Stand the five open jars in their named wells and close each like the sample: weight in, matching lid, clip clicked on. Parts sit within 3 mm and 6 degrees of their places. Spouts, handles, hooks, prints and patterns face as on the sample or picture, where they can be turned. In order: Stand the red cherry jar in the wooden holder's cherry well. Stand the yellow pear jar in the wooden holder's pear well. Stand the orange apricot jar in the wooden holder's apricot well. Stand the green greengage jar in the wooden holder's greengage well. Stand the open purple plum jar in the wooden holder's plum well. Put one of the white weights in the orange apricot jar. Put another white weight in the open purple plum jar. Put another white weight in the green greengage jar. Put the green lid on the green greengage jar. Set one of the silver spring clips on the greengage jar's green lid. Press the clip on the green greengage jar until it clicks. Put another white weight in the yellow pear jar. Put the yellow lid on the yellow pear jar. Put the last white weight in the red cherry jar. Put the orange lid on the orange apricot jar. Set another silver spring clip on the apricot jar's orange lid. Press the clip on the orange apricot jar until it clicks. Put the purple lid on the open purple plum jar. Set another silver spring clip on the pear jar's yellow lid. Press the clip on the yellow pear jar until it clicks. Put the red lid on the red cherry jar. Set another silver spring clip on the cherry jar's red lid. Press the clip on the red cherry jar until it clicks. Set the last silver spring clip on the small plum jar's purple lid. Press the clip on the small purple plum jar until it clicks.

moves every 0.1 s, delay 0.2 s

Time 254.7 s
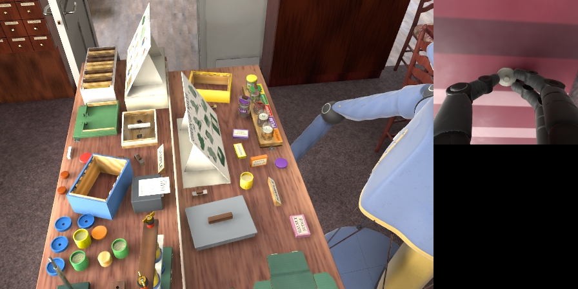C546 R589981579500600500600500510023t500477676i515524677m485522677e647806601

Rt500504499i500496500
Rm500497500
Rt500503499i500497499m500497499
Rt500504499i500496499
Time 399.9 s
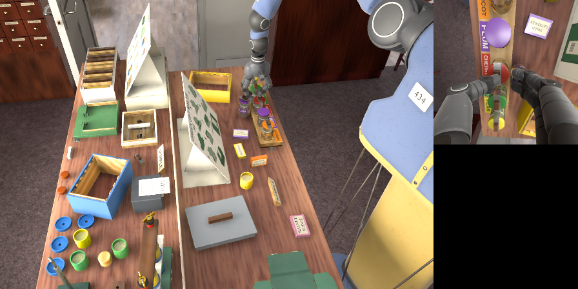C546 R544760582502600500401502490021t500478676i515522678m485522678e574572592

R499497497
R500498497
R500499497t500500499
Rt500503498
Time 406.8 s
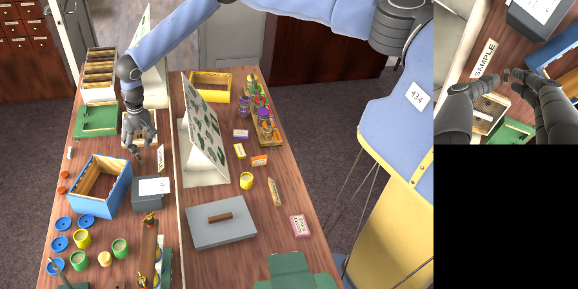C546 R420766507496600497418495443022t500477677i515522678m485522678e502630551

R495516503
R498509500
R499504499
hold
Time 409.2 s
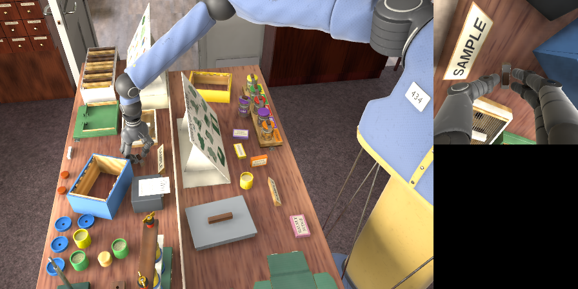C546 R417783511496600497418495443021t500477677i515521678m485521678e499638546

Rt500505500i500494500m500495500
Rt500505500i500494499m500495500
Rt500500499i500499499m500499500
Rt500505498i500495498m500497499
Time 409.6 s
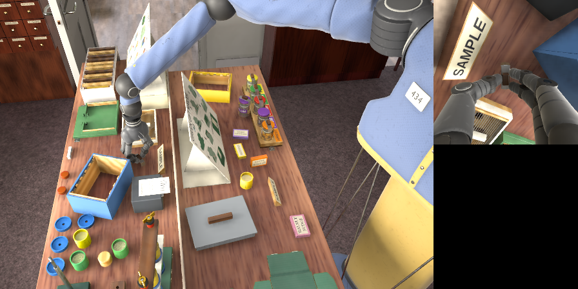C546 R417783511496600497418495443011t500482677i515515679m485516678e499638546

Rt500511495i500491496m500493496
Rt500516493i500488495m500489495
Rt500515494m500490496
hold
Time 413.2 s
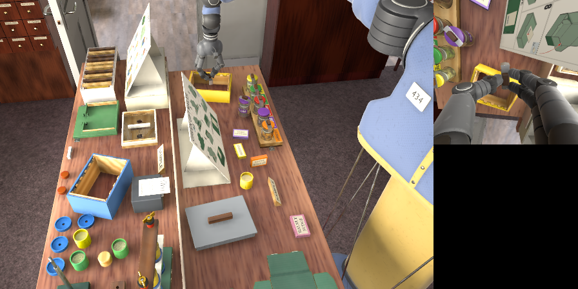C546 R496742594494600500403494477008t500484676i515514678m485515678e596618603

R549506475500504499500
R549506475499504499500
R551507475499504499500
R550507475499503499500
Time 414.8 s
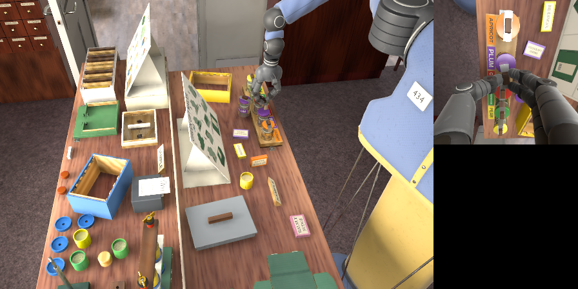C546 R552754566495600500401495488008t500484676i515514678m485515677e639618601

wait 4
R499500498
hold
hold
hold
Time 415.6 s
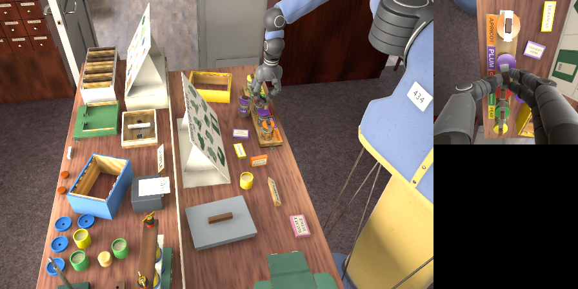C546 R552753566495600500401495488008t500484676i515513678m485515677e639618601

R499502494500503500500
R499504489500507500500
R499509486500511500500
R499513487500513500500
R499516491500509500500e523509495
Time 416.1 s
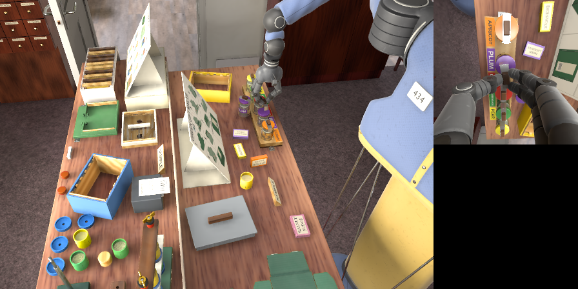C546 R552755564495600500400495495008t500484676i515513678m485515677e638620601

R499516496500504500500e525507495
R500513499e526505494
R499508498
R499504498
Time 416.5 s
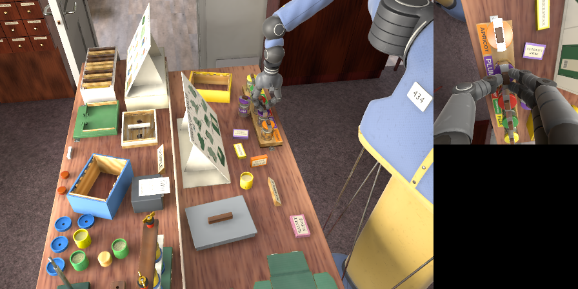C546 R552761562495600501400495506008t500484676i515513678m485515677e635623602

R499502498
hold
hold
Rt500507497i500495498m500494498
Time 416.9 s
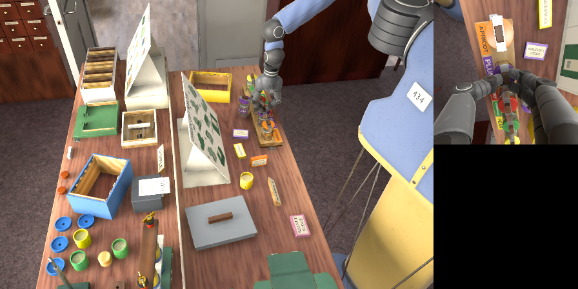C546 R552762562495600501400494505008t500484676i515513678m485515677e635624602

Rt500502499i500498499m500498499
Rt500499500i500501500m500501500
Rt500498500i500502500m500502500
Rt500497500i500503500m500503500
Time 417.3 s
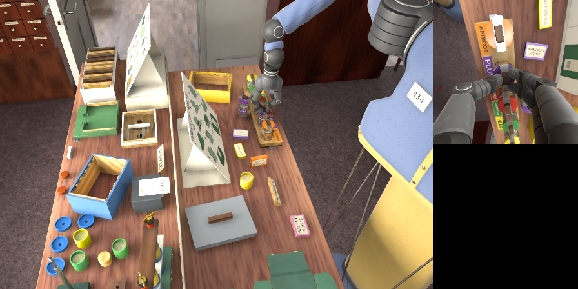C546 R552762562494600501400494505009t500483676i515514678m485516678e635624602

Rt500496500i500504500m500504500
Rt500496500i500506500m500504500
Rm500502500
hold
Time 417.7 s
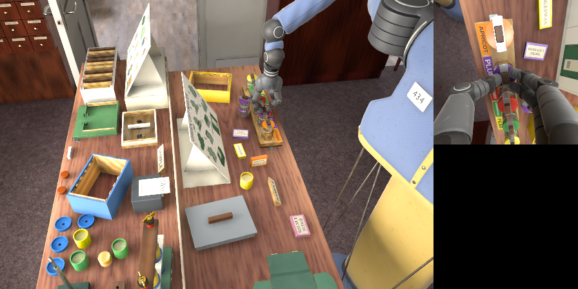C546 R552762561494600501400494505017t500479676i515518678m485520678e635624602

Rt500499500
hold
Rm500501500
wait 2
R499496498
R499491498
R498489498500500499500
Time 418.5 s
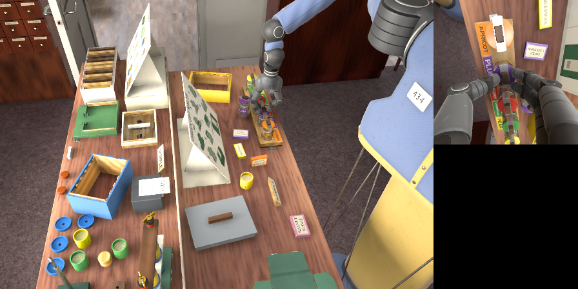C546 R552762562495600501400494505022t500477676i515521678m485522678e635623602

R496491498500500497500
R490495499
R485499499500500497500e509501499
R486501498500500497500e508501499
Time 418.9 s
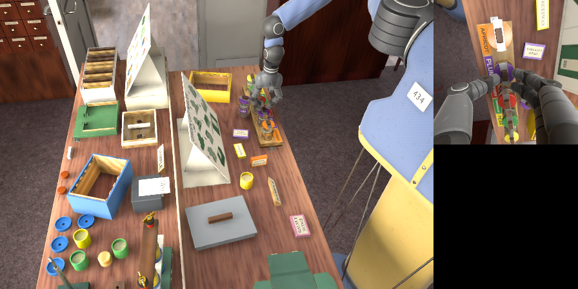C546 R551758561496600501400496505022t500477676i515521678m485522678e632621602

R489503498500500497500
R494505499
R498506498
R500507498
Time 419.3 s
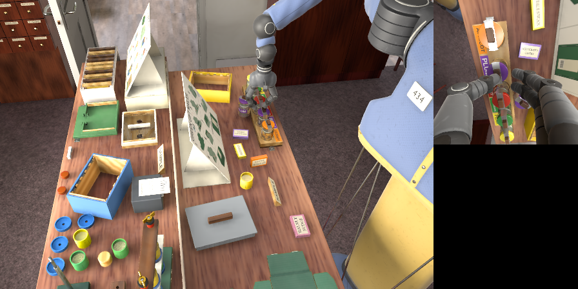C546 R546758562500600500400500505022t500477676i515521678m485522678e624622603

R500509498
R499512499
R498514499t500498502
R497515499
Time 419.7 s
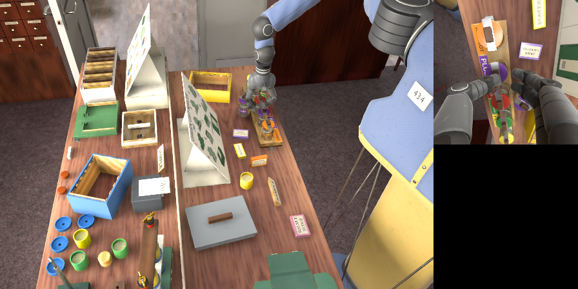C546 R546760562501600500400501505020t500479675i515521678m485522678e623622603

R497515499e533507497
R497511499t500496504
R497506499t500495505
R497501498t500495505
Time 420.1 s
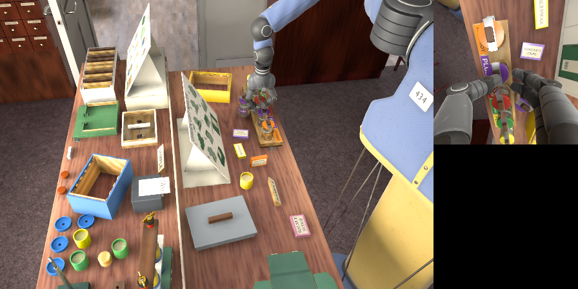C546 R547760562503600500400503505019t500480674i515521678m485522678e621622603

R498497498t500495504
R500497498
hold
Rt500501499
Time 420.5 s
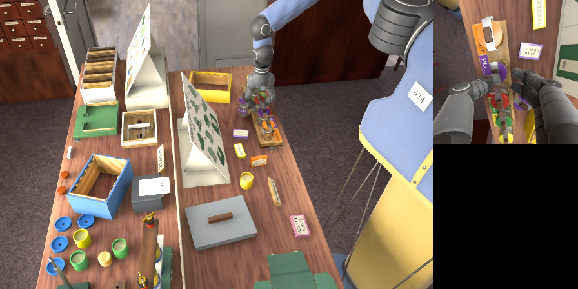C546 R545759562502600500400501505024t500475679i515521678m485522678e623621603

Rt500502498
R498500498t500500498i500502500m500502501
R498496498t500491498i500510499m500510500
R499491498t500482499i500519500m500518500
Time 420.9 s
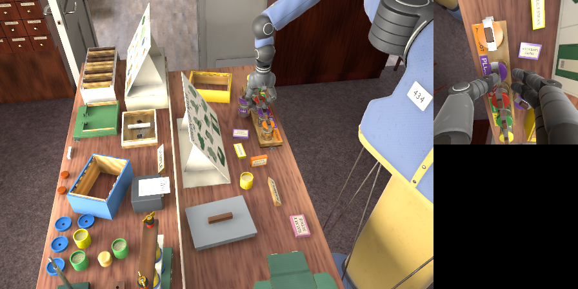C546 R546758562500600500400500505023t500476678i515522678m485522678e624621603

R500481497m500516500e538495496
R502472495e541493495
R506465488
R511462481
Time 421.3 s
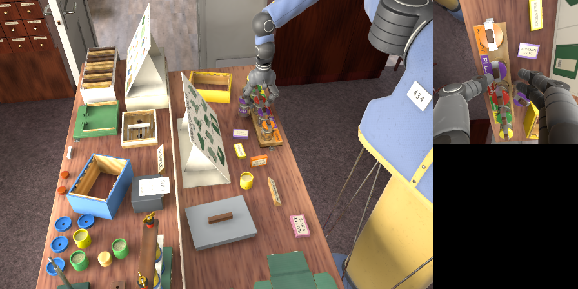C546 R546752561500600500400500505056t500460677i515538678m485538678e628619603

R515463473
R518469469
R518476470e538476494
R516481473e531464494
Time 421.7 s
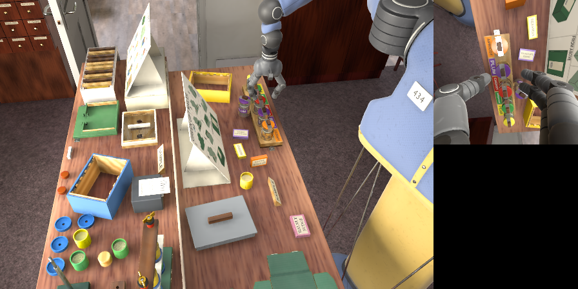C546 R552736553499600500400499505060t500458677i515540678m485540678e632612602

R510487480e527464494
R505492487e530473494
R501496494e535483494
hold
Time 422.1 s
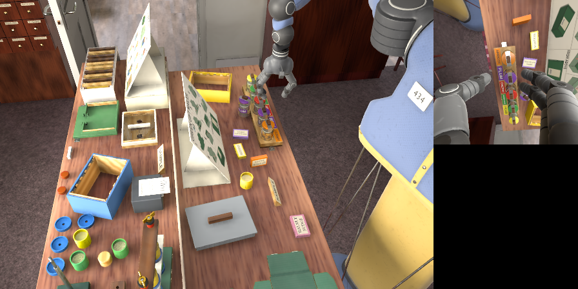C546 R558729543500600501400500505060t500458677i515540678m485540678e628601602

hold
hold
R499501498
hold
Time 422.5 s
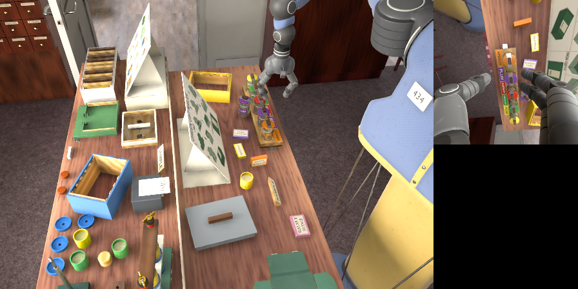C546 R558728543500600500400500505060t500458677i515540678m485540678e628600602

hold
hold
hold
hold
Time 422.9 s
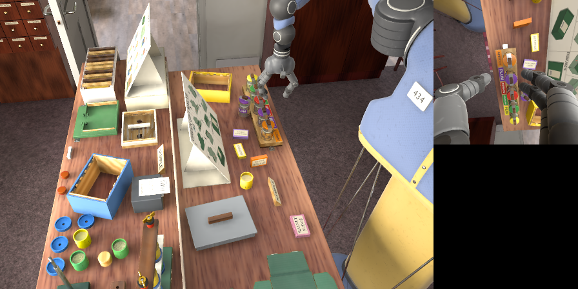C546 R558728543500600500400500505060t500458677i515540678m485540678e628600602

hold
hold
hold
hold
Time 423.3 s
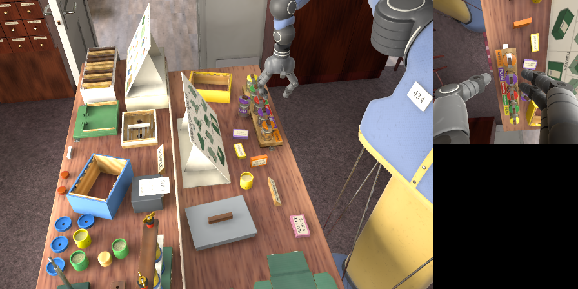C546 R558728543500600500400500505060t500458677i515540678m485540678e628600602

hold
hold
hold
hold
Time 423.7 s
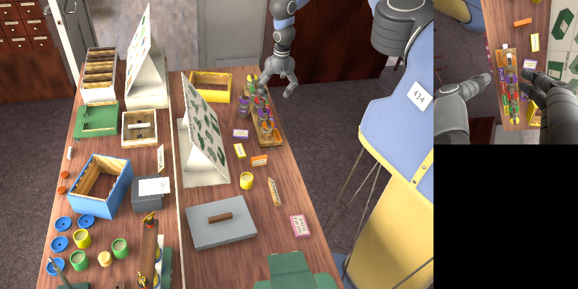C546 R558728543500600500400500505060t500458677i515540678m485540678e628600602

done
